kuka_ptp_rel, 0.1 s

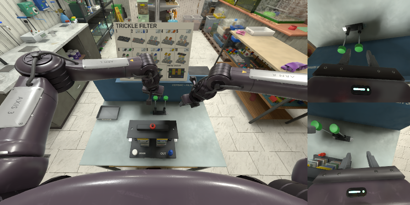R joints 108 54 -116 118 -60 -12 137, 501 -190 236, 36 10 -93, 25 -97 0, 48. L joints 97 16 -103 89 -67 -12 146, 564 -8 235, 36 -10 -93, 28 96 0, 48. Torso joints 872. Base. Head 0 52. Camera 132 -2 725, 61 0 -79, 0 -100 0

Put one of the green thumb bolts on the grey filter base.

L: PTP_REL {A1 -0.90, A2 -0.45, A3 -0.50, A4 -1.03, A5 0.91, A6 -0.75, A7 -0.45}
